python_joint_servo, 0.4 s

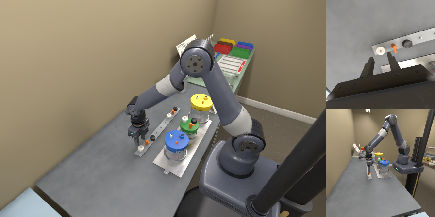R joints -14 44 88 0 47 13, 507 113 946, 0 0 -100, 1 -100 0, 40. Torso joints 582. Base. Camera 114 561 1636, 39 -67 -63, -86 -52 2
arm.servo_j([-0.246, 0.770, 1.541, 0.000, 0.829, 0.233])
arm.gripper.move(0.040)
torso.move(0.582)
base.move(0.000, 0.000, 0.000)

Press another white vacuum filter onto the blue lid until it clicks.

arm.servo_j([-0.250, 0.818, 1.541, 0.005, 0.776, 0.233])
